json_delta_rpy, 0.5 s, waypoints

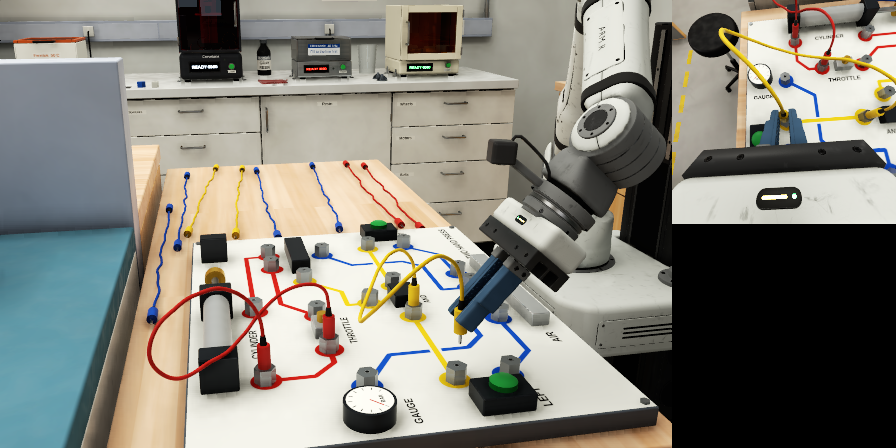R 453 481 100, 65 0 -76, 0 -100 0, 12. Base. Camera 701 1074 402, -18 -93 -31, -98 19 0

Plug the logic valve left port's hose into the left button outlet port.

{"arm": {"position": {"x": 2.0, "y": -0.2, "z": -11.2}, "rotation": {"roll": 0.2, "pitch": 0.0, "yaw": -0.1}, "grip": 0.00}, "base": {"forward": 0.1, "left": 0.0, "turn_left": 0.0}}
